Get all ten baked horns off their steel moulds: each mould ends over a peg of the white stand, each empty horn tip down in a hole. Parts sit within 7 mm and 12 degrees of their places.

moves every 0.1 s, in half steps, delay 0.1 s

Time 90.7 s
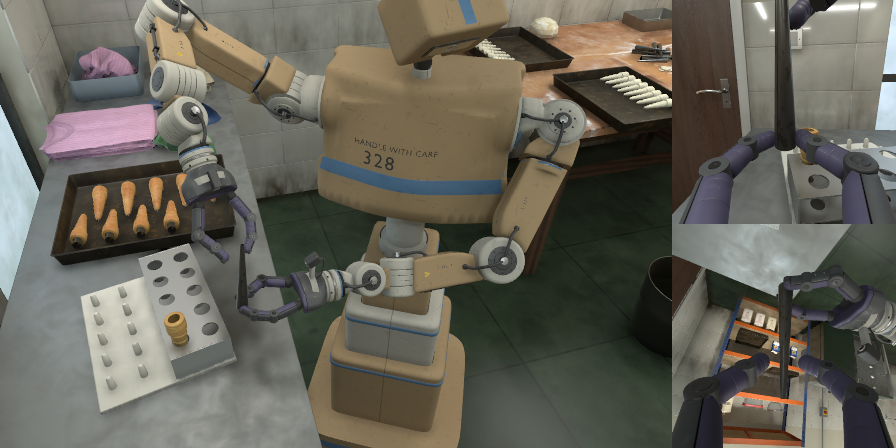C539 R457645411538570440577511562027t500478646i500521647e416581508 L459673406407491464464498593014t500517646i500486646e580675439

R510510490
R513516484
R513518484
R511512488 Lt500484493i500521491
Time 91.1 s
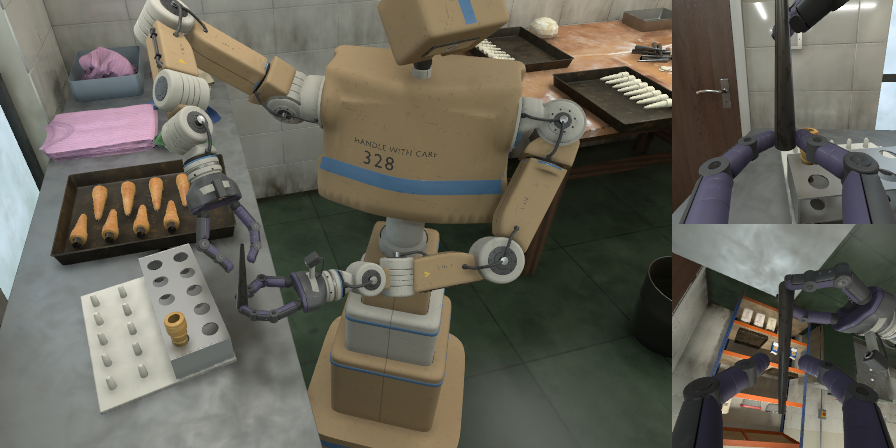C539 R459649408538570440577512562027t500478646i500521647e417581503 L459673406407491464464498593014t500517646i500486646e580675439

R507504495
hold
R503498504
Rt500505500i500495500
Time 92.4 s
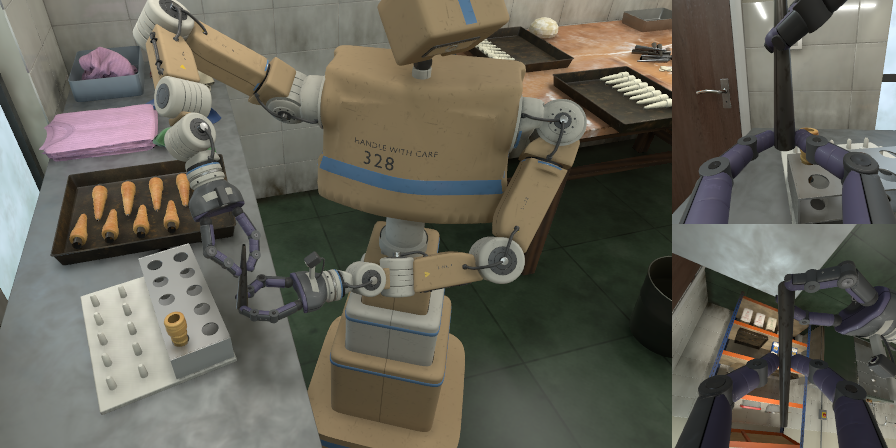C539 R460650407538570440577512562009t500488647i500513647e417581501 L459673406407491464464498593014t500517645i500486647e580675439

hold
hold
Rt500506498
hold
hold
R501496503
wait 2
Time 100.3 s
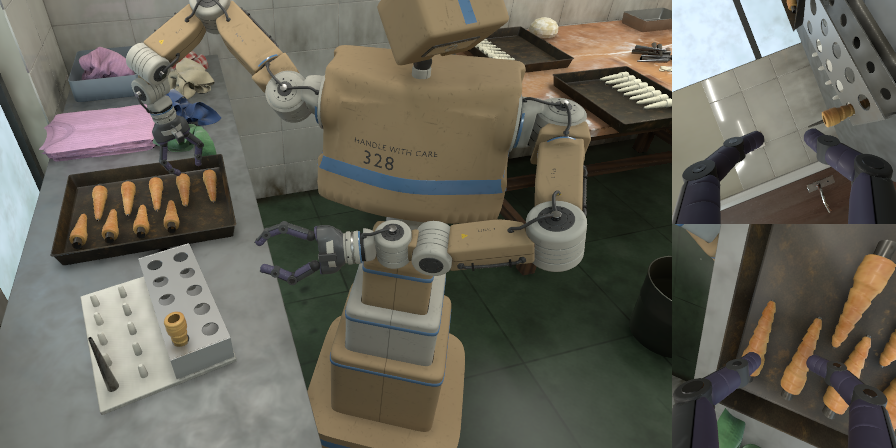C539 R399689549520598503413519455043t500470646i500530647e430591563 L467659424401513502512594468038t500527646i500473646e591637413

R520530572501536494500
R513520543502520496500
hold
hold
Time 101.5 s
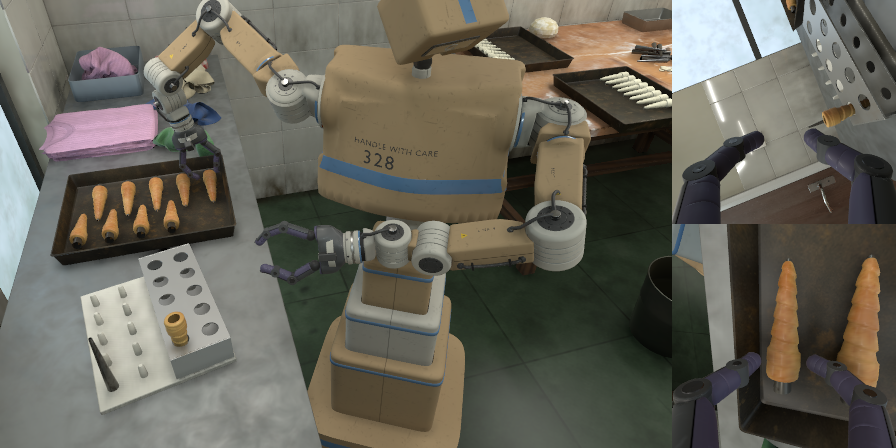C539 R406705560525597499406524475043t500470646i500530647e430601569 L467659424401513502512594468038t500527646i500473646e591637413

R507516499
Rt500506500i500494500
hold
Rt500506500
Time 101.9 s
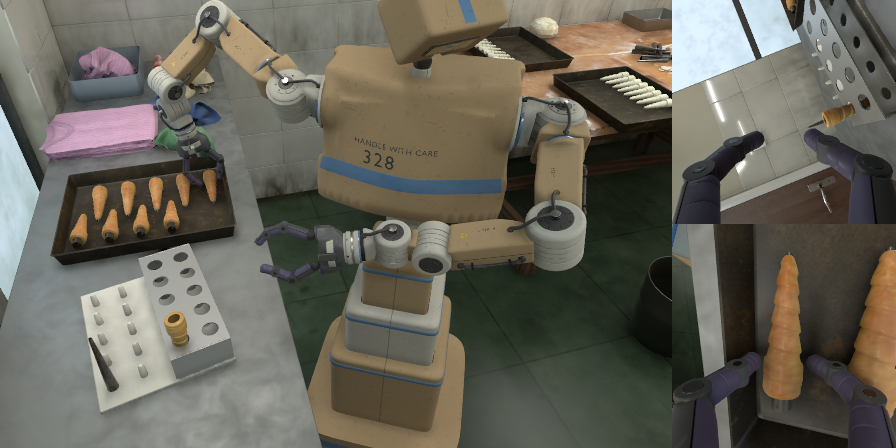C539 R407709560525597499406524474038t500473646i500527647e429603569 L467659424401513502512594468038t500527646i500473646e591637413

Rt500506500i500494500
Rt500506500i500494500
Rt500502499i500497499
Rt500505498i500492497
Rt500506497i500490496
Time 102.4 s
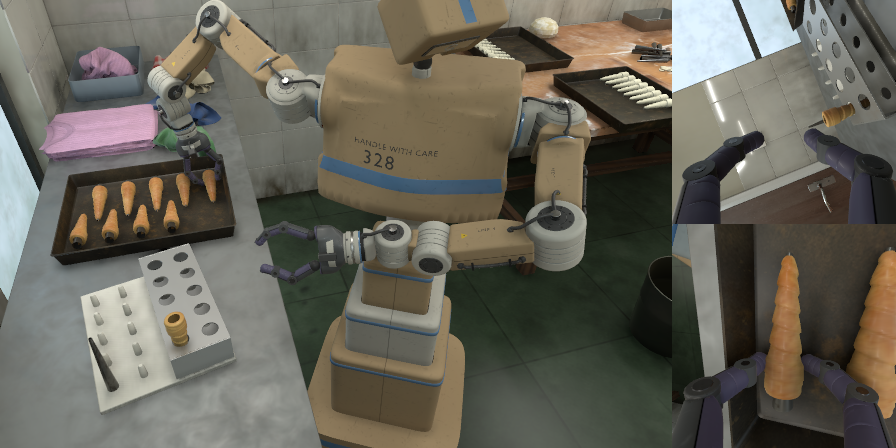C539 R407709560525597499406524474030t500477647i500523647e429602569 L467659424401513502512594468038t500527646i500473646e591637413

R503494499
R496472486499494502500t500507498
R491450466497486505500i500491498
R496450436494474511500
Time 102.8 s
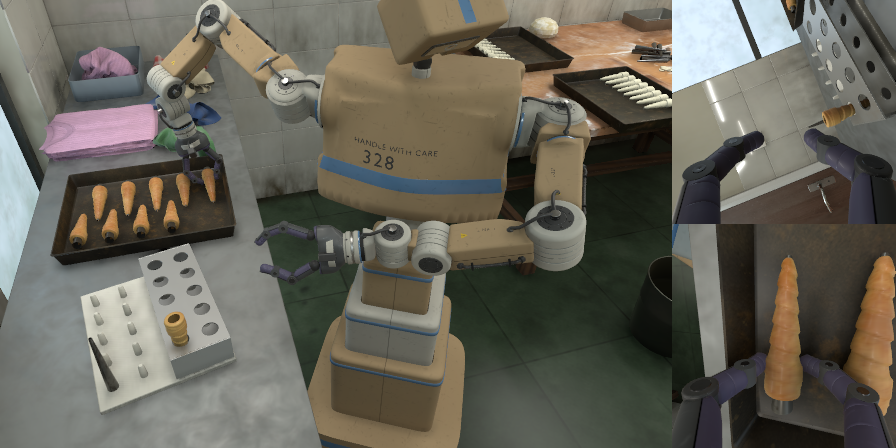C539 R406705557524597499407523471027t500478646i500522646e430599568 L467659424401513502512594468038t500527646i500473646e591637413

R502460412491464513500
R510472401486458513500
R514480401484456514500
R518482403481452515500
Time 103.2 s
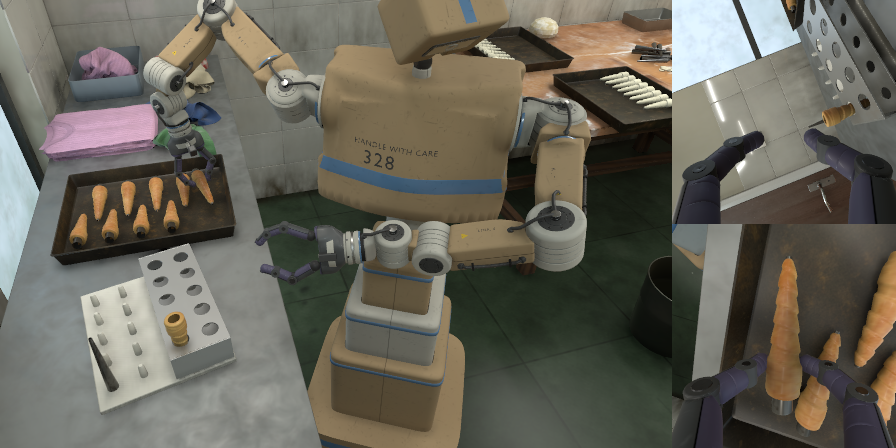C539 R406698538514599498417511445026t500479646i500521646e431595567 L467659424401513502512594469038t500527646i500473646e591637413

R521484407479450514500
R525484411476448512500
R526484414476448512500
R527482419476448510500
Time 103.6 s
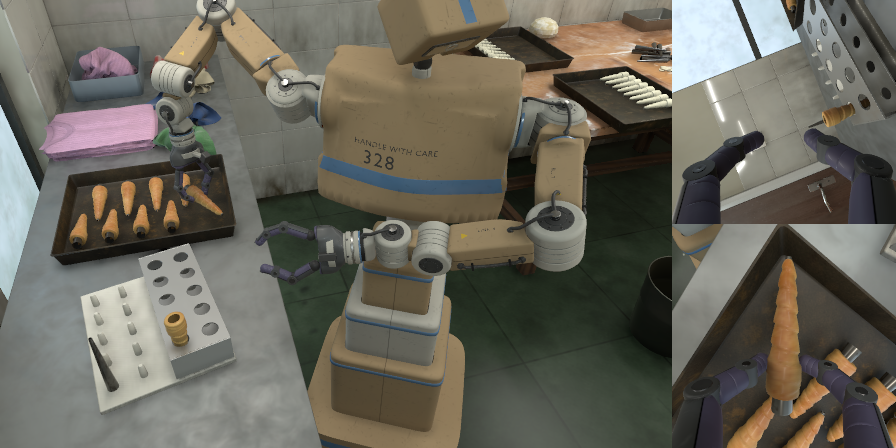C539 R410695517507599486444492418025t500479646i500521646e430596566 L467659424401513502512594468038t500527646i500473646e591637413

R527480424476450507500e487522500
R526480426474448506500
R527480428473448504500
R528480431474450502500
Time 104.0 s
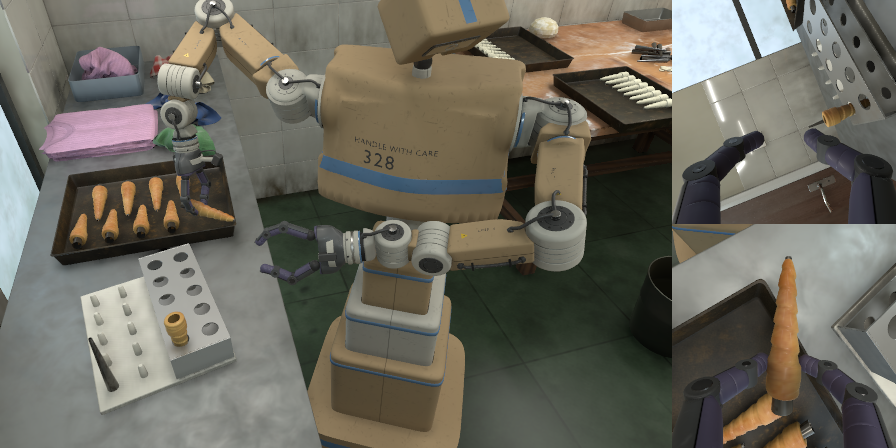C539 R415691500510595471481474405025t500479646i500520646e426601565 L467659424401513502512594468038t500527646i500473646e591637413

R529478434474450502500
R530476436474450502500
R530476436473450499500
R531476437474450497500
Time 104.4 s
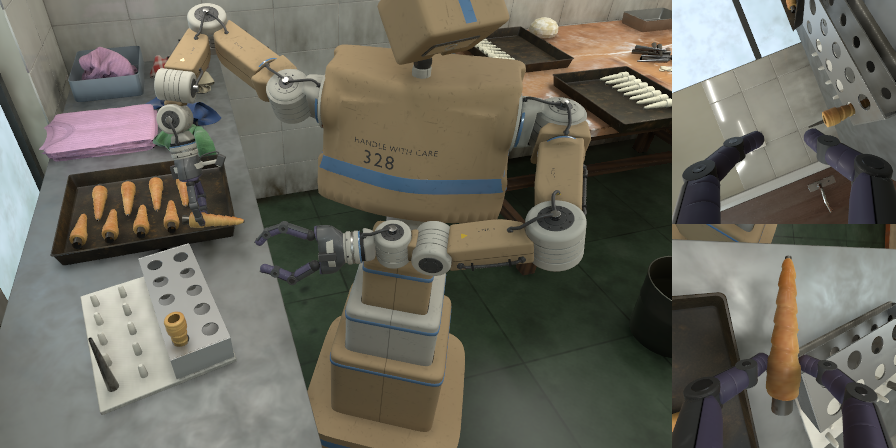C539 R422687484522589460517456412025t500479646i500520646e421604561 L467659424401513502512594468038t500527646i500473646e591637413

R532474436472450497500
R535472435472450494500
R537468436472450492500
R538468437472452492500
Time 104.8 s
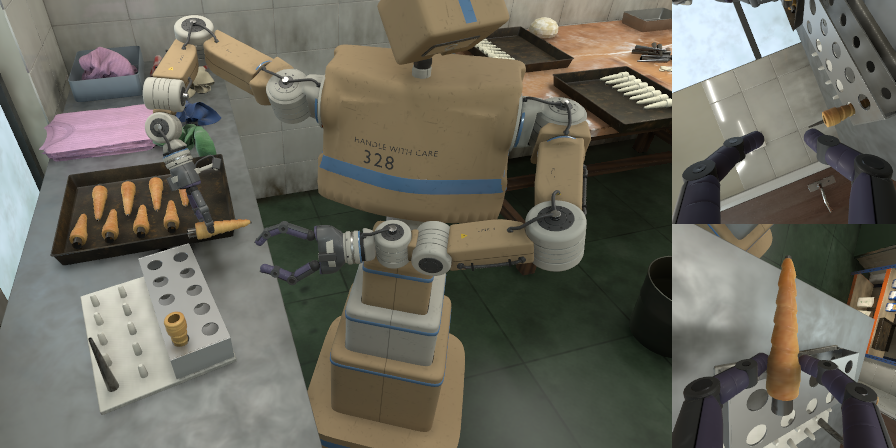C539 R429682470542579455545439435024t500479646i500520646e413610552 L467659424401513502512594468038t500527646i500473646e591637413

R539468435472452489500
R540466438473454488500
R543466437473454488500
R545464438473456488500
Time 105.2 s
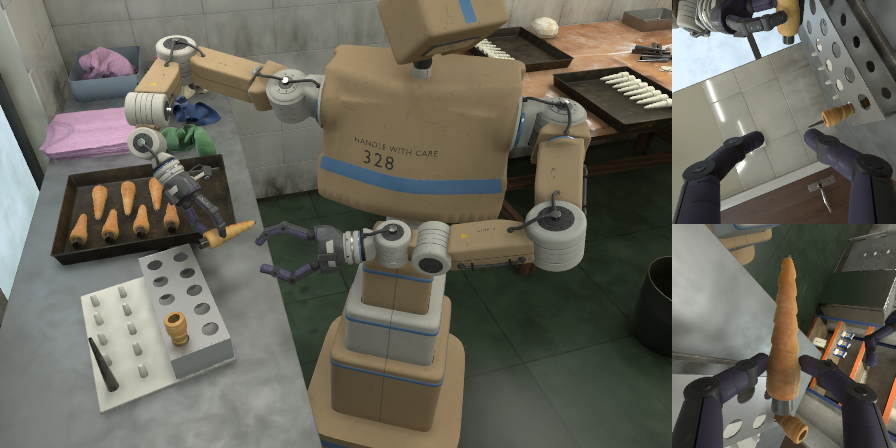C539 R438675455564565460557424469024t500479646i500520646e405618537 L467659424401513501512594468038t500527646i500473646e591637413

R544464439475460487500
R545464442478462486500
R548466444481464485500
R551468443486468488500
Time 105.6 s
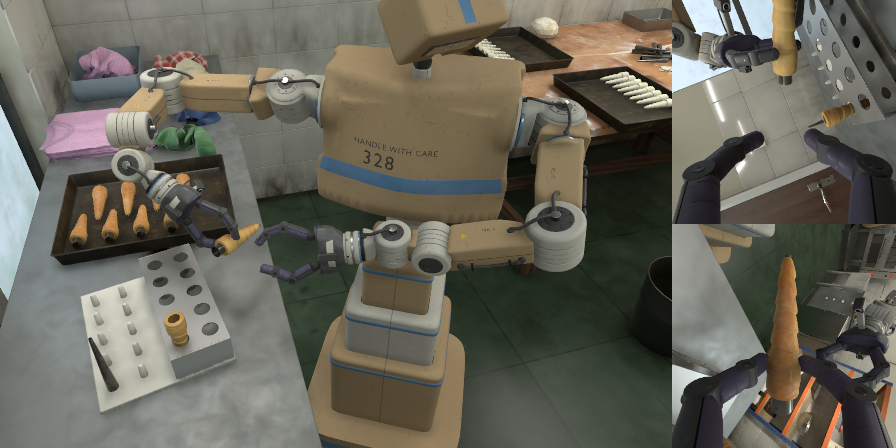C539 R448667442581551472553415501024t500479646i500520646e402629515 L467659424401513501512594468038t500527646i500473646e591637413

R546472452490474493500e512508402
R533480472493484496500
hold
hold
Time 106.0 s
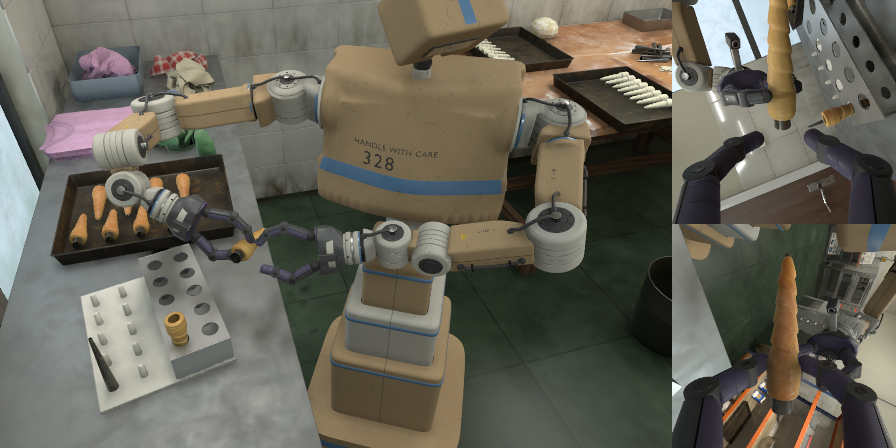C539 R456662433588545483547413515024t500479646i500520646e403630502 L467659424401513502512594469038t500527646i500473646e591637413

hold
hold
hold
R504498500
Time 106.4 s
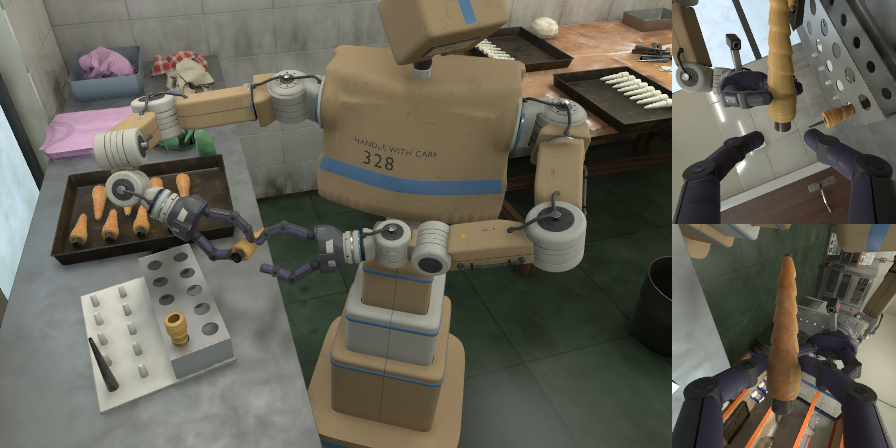C539 R455663434588545483547413514024t500479646i500520646e403630502 L467659424401513502512594468038t500527646i500473646e591637413

hold
R504498502
hold
R504498502
hold
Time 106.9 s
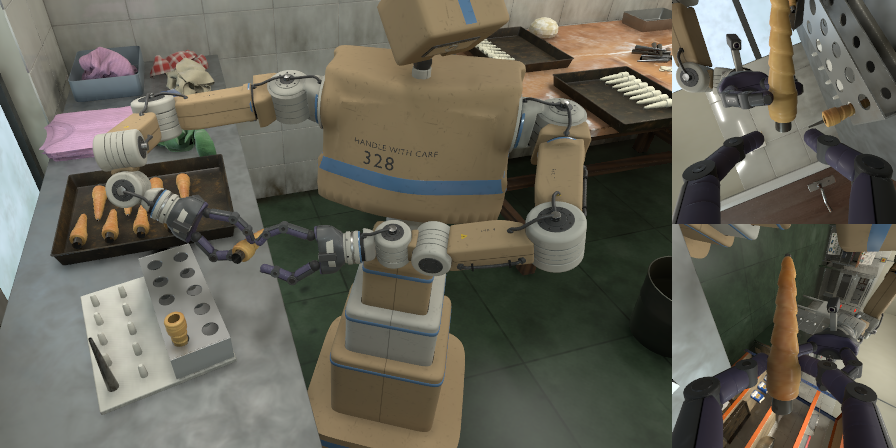C539 R455663433588545482548413514024t500479646i500520646e403630502 L467659424401513502512594468038t500527646i500473646e591637413

L495496502
L478496502500498500500
L467498503500496500500
L467500503
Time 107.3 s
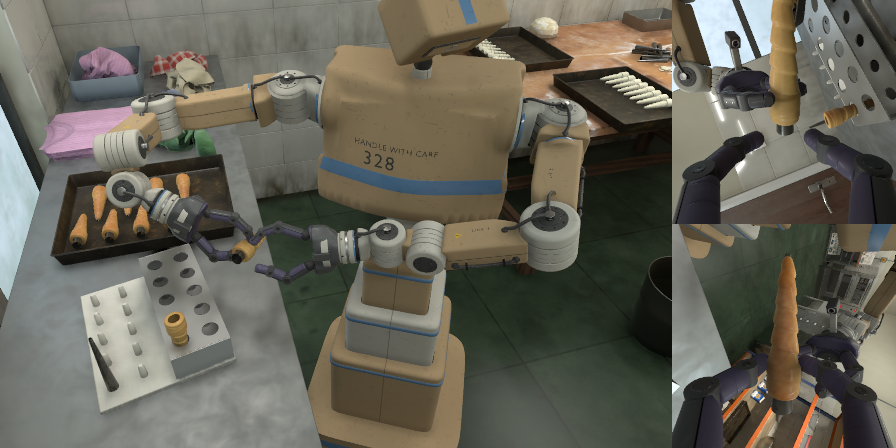C539 R455663433588545482548413514024t500479646i500520646e403630502 L462659424401513500512594469038t500527646i500473646e587637414

L470502502
L474502502
L481500501
hold
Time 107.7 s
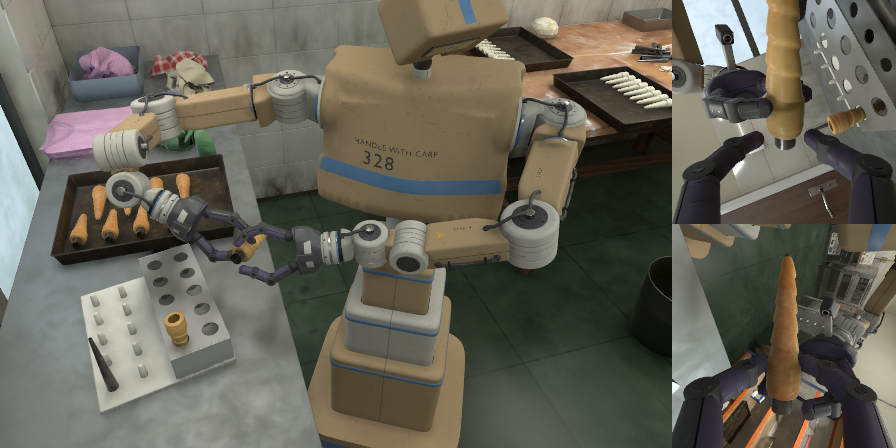C539 R455663433588545482548413514024t500479646i500520646e403630502 L456660424401513500512594469038t500527646i500473646e581639417

Lt500496500i500504500
L504496502
Lt500496500
Lt500496500i500504500
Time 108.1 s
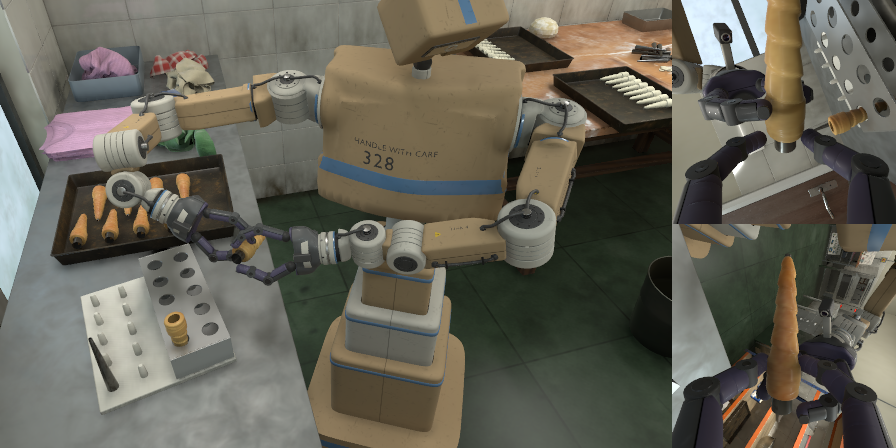C539 R455663433588545482548413514024t500479646i500520646e403630502 L456660424401513500512594469030t500523646i500477646e581639417

Lt500496500i500504500
Lt500496500
Lt500496500i500504500
Lt500496500i500504500
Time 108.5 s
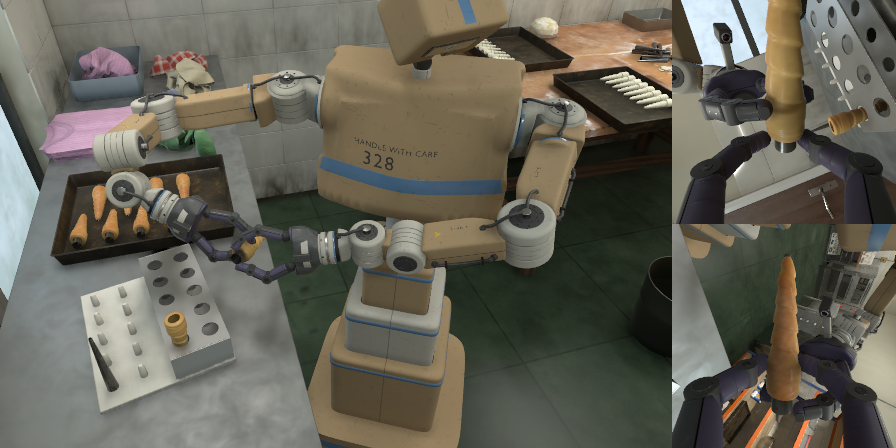C539 R455663433588545482548413514024t500479646i500520646e403630502 L456660424401513500512594469022t500519646i500481646e581639417

Lt500496500i500504500
Lt500501500i500504500
Lt500498499i500503499
Lt500492497i500511496
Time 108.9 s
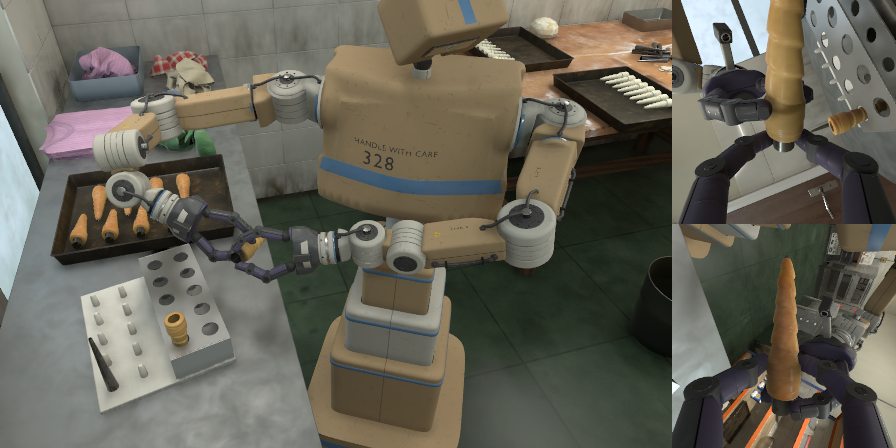C539 R455663433588545482548413514024t500479646i500520646e403630502 L456660424401513500512594469018t500518646i500484646e581639417

Lt500485494i500517492
Lt500484493i500520491
R504498505 L501494498t500487495i500517493
R505500512 L499492488t500492498i500510497
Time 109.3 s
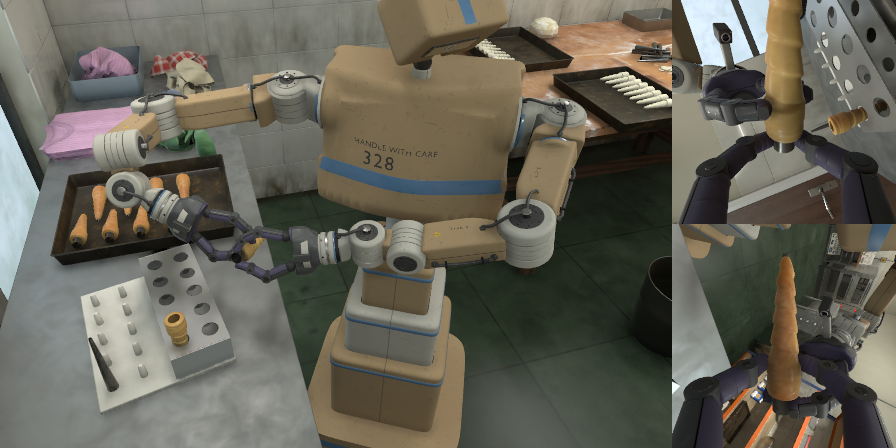C539 R455663434588545482548413515024t500479646i500520646e403630502 L455660424401513500512594469014t500516645i500485645e580639417

R507502520 L498490478t500494498i500508497
R511504526 L496486469e490486502
R510506532 L495484459
R511508540 L491482450i500509497
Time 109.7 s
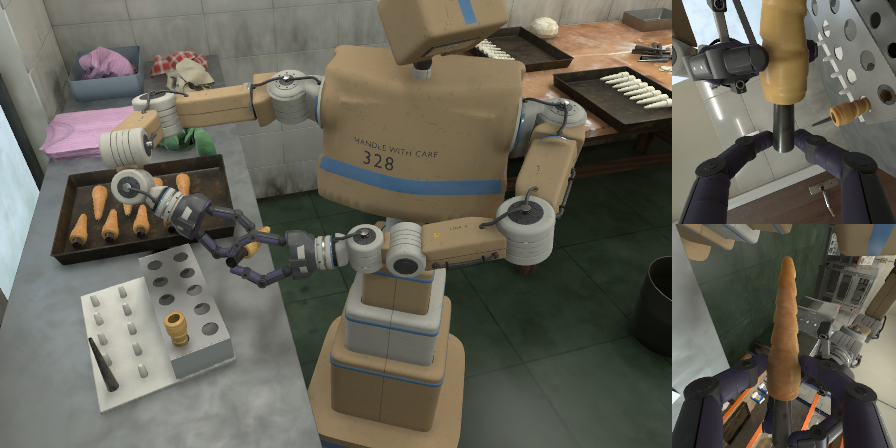C539 R456664439587545482548413514024t500479646i500520646e402630508 L454658417401513500512594469016t500516646i500484646e579636417

R514508542 L489478444
R514508542 L491478445
R501508537497504501500 L495484459
R480506528492512502500 L501490482
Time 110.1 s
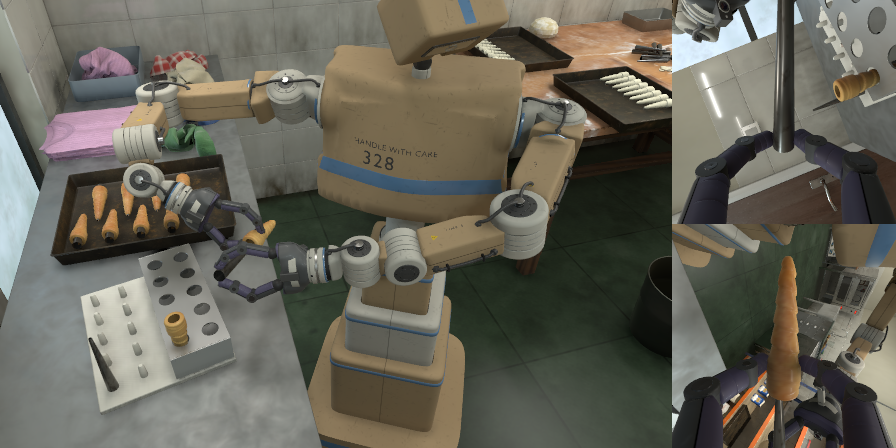C539 R458667447587545481548414514024t500479646i500520646e402628519 L451654405401513500512594469016t500516646i500484646e576634419

R471504521486516504500 L503496499
R474502515483518507500
R476502512479518509500 L504498502
R473502508478518511500
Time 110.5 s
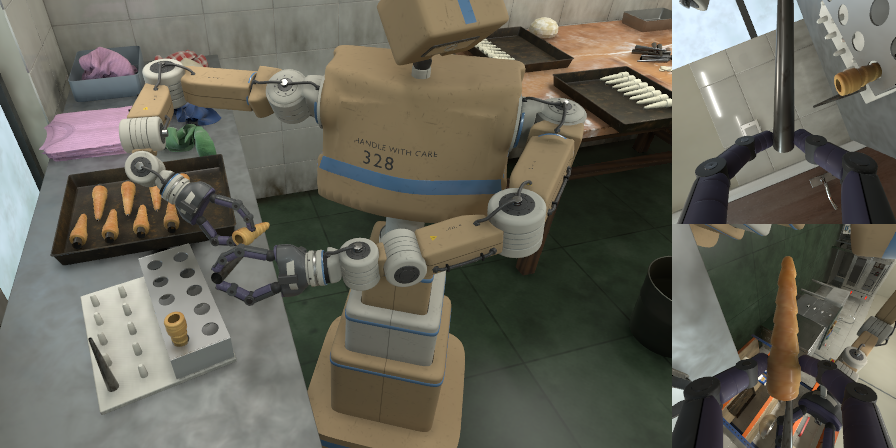C539 R451668449581546464554418518024t500479646i500520646e404620533 L451654405401513500512594469016t500516646i500484646e576634419

R472502505475520514500
R472502501470522518500
R472502497468522521500
R472502492465524527500
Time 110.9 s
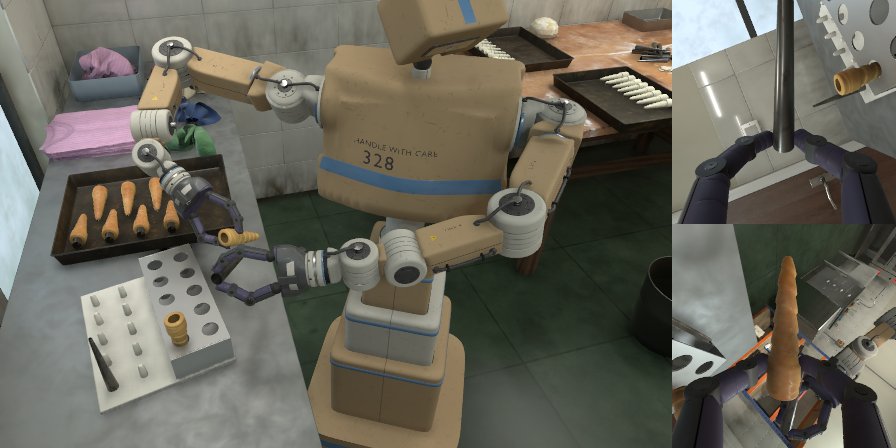C539 R444669449568546443567431525024t500479646i500520646e408613543 L451654405401513500512594469016t500516646i500484646e576634419

R475500484466526529500
R480498478466524529500
R485496474468522530500
R487496468471522530500
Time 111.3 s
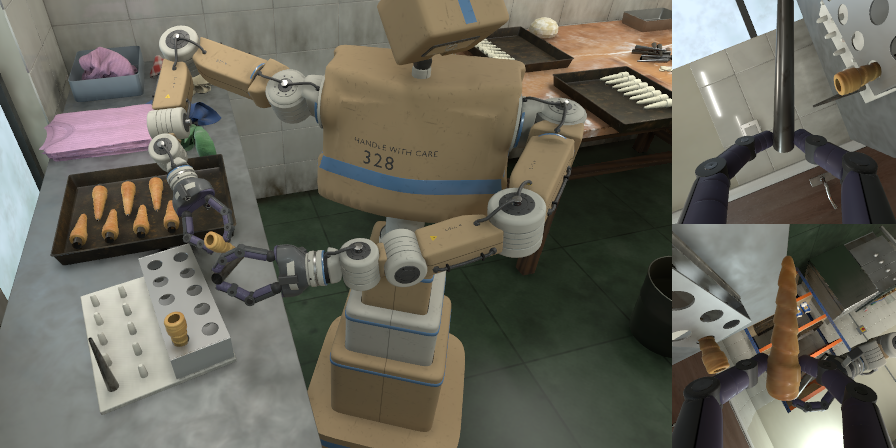C539 R438670443546541422585455526024t500479646i500520646e411611548 L451654405401513500512594469016t500516646i500484646e576635419

R492494464474520527500
R498494458476520528500
R501494455477518526500
R506492451476518523500
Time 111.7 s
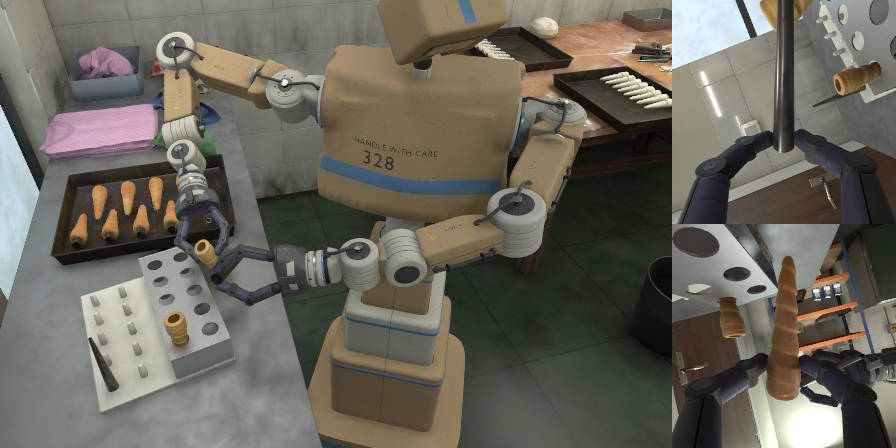C539 R436669434527533409595478520024t500479646i500520646e408616544 L451654405401513500512594469016t500516646i500484646e576635419

R508492443477518522500
R511494438478518520500
R513500437481518519500
R513508437484516514500
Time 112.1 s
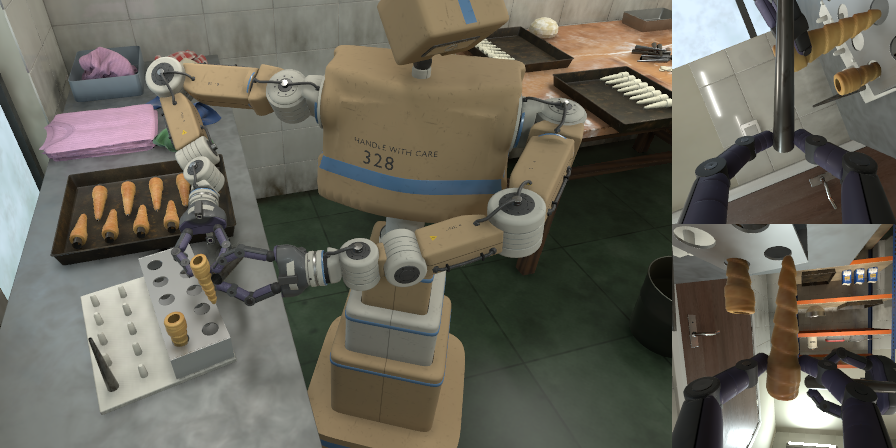C539 R437668420510521403599495509024t500479646i500520646e403628530 L451654405401513500512594469016t500516646i500484646e576634419

R509510453489510508500
R508504477494504503500
hold
hold
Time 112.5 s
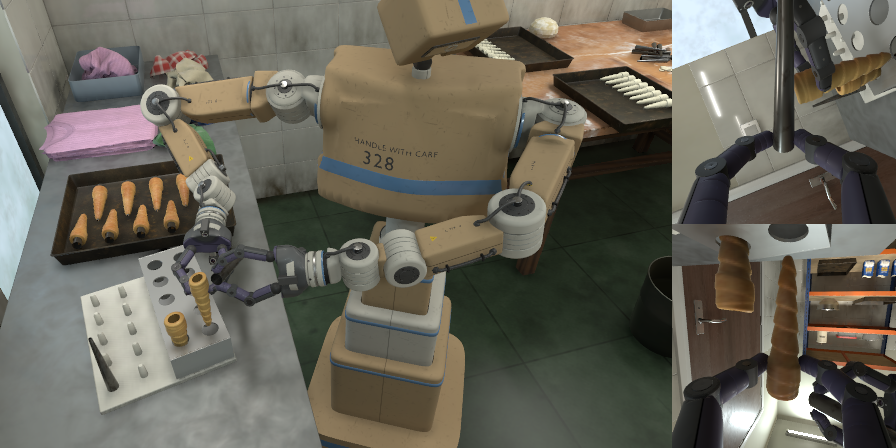C539 R438670414505516401600499505024t500479646i500520646e403634522 L451654405401513500512594469016t500516646i500484646e576634419

hold
hold
R502510501504500502500 L504500500513496500500
R504524502505500503500 L506502501528494499500
R504542502 L507502499532492499500
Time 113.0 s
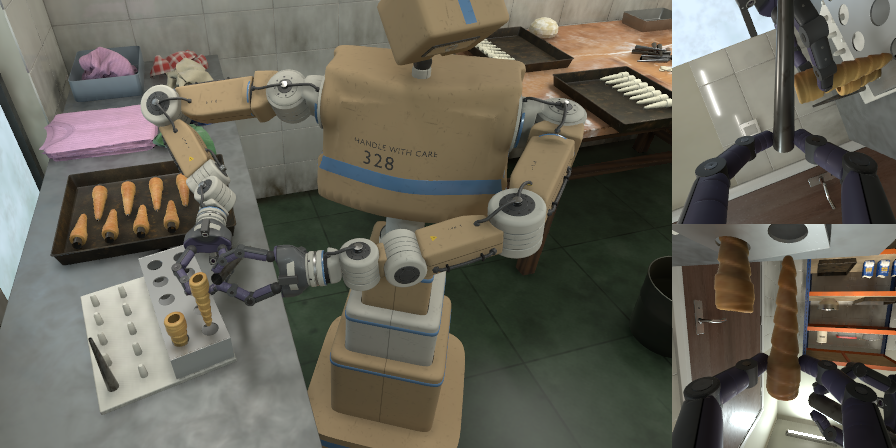C539 R438672414505517402600500505024t500479646i500520646e403635521 L451655405401513499513596476016t500516646i500484646e576636419

R503556504502500501500 L508504498530492498500
R503556504 L509506500530492500500e500508500
R504550502e505528473 L510506498531490501500
R502540501 L511506497531490501500
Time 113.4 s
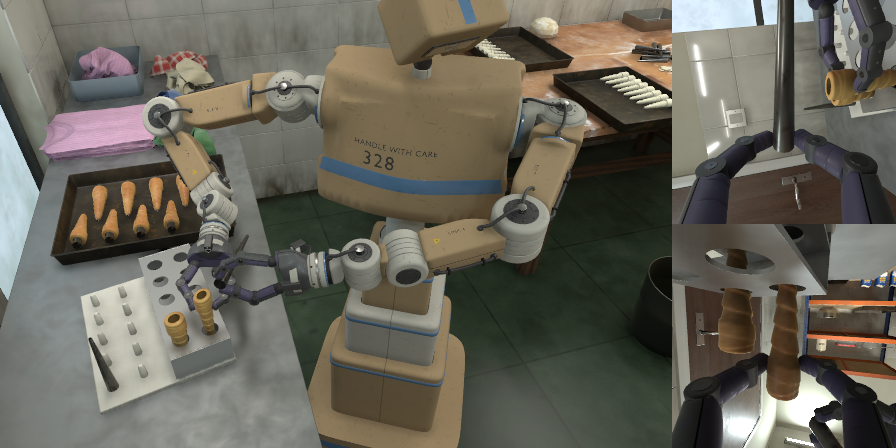C539 R438684414505519402600500505024t500479646i500520646e404642516 L452657404401514496514599500016t500516646i500484646e578638418

R502524501t500504499i500495498 L511506497531492501500
R504512502t500501500i500498500 L510506498531492501500
R504502502t500499500i500501500 L510508498531492501500
Rt500497500i500503500 L510508498531490501500
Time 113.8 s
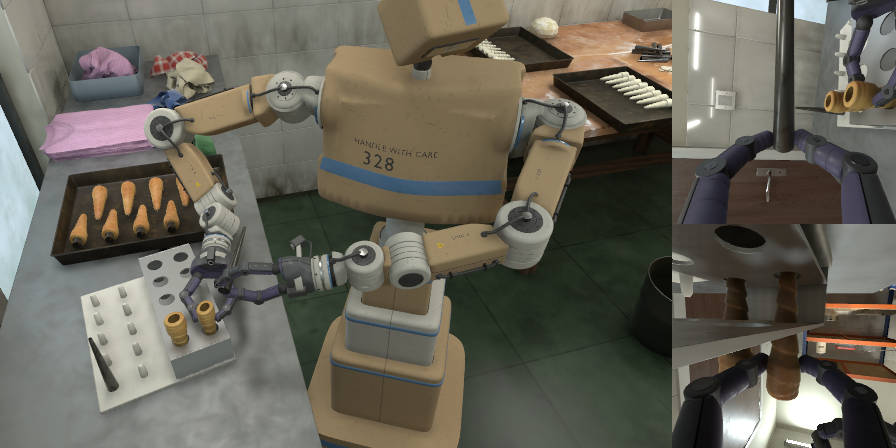C539 R438689414505518402600500505025t500479646i500521646e404644515 L454659403401515493513596524016t500516646i500484646e579642418

Rt500495500i500505500 L508508498531490501500
Rt500490500i500511500 L509508496531490501500
R503492504t500492500i500509500 L511508497530490503500
R500472509500494500500i500506500 L511508497530490503500
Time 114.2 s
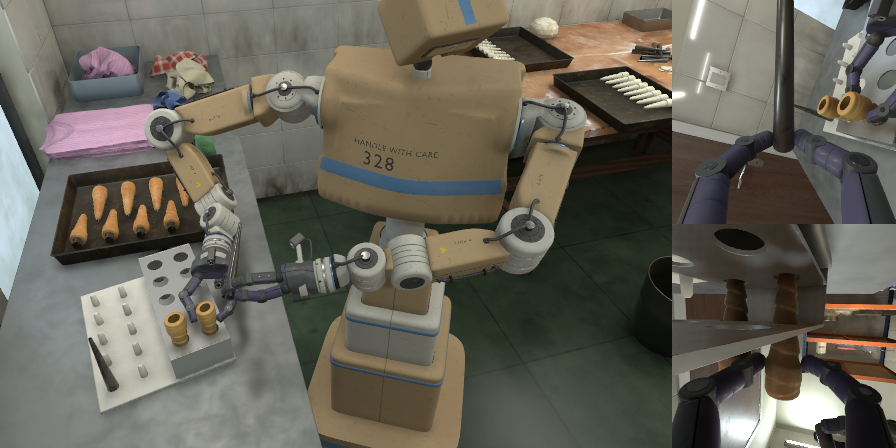C539 R438689414505519402600500505040t500471646i500528647e404644515 L455661402402516489509587548016t500516646i500484646e581647419

R500448513503488499500 L511508497530492503500
R500440509503482499500 L510508498530490503500e502512505
R500444500501476498500 L510508498530490503500e502512505
R501446494499474497500 L511508497532490504500e502516505
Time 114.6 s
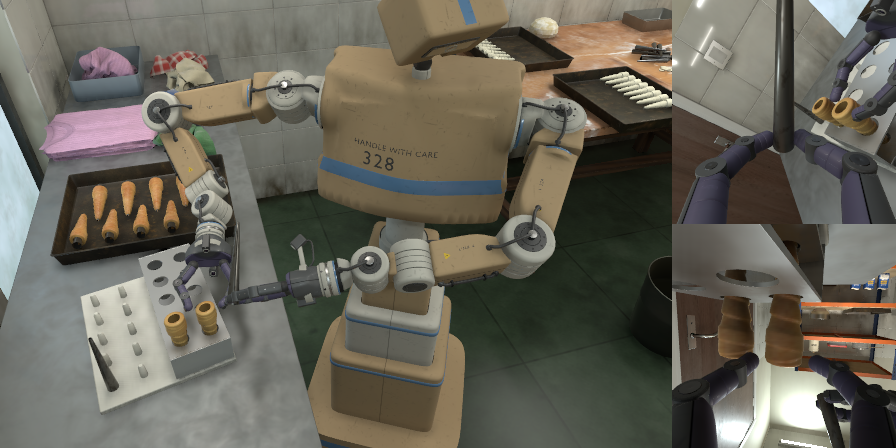C539 R438679415515520403599499515047t500468646i500532647e403633523 L457664401403517486504574567016t500516646i500484646e582650420

R503446490501472498500i500499500 L512508495531490505500e503518506
R505446487503472499500t500504499i500494499 L511508497529490504500
R508446486504474500500t500505500i500495500 L511508497529490504500
R509450487506476501500i500495500 L511510497531488505500
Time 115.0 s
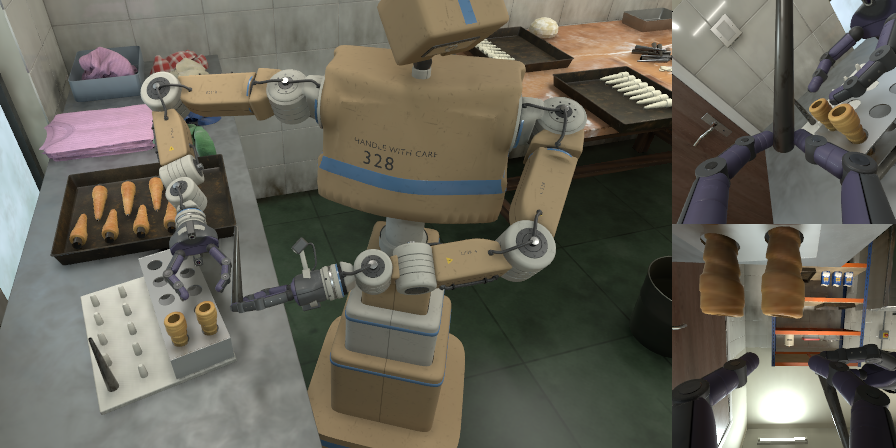C539 R438668413534520408594497534042t500470646i500529646e402628526 L459666399403518483496556583016t500516646i500484646e583654421

R512452486508480502500t500504501i500496501 L511508497531488505500
R514456487512484504500t500504500i500496500 L511508497529490504500
R518456487512486507500t500502499 L511510497531490505500
R519460490512488507500t500506499i500491498 L511510497531488505500
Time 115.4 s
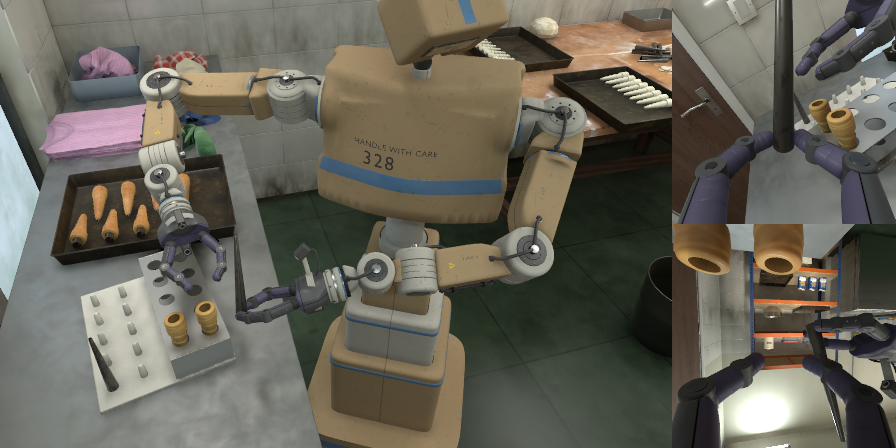C539 R441659409546527416588496547032t500475646i500524647e402626524 L461669398404519479487535593016t500516646i500484646e584659424

R518466492514490508500t500501500i500498500 L508508498530488507500
R520468493515492510500t500504499i500494498 L510508498530490507500
R522468493515494510500t500500501i500499500 L511508497530490507500
R523470494515496510500i500502501 L512508495530488507500e500512509
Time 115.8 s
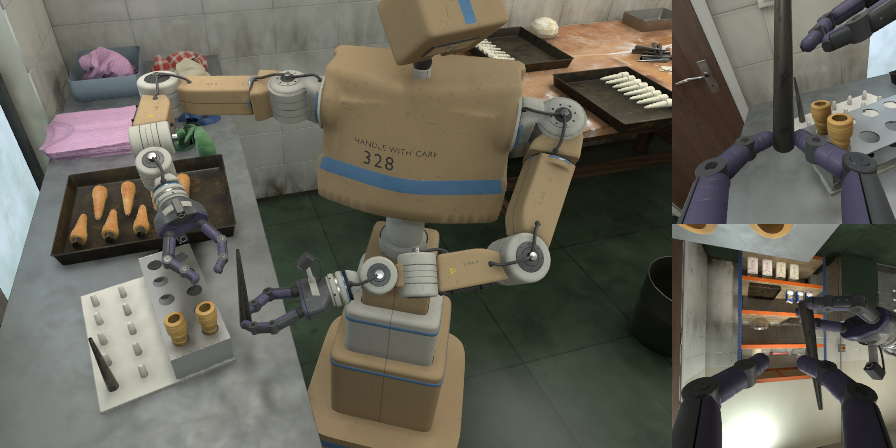C539 R445652408550538422585497553023t500479645i500519645e402625517 L462672397405520476478512597016t500516646i500484646e584664427

R523472494517498511500t500499501 L511508497528488506500
R523474494518498514500 L507504499516494504500
R526476494519498515500
R529478493521500516500 L502496501500500500500
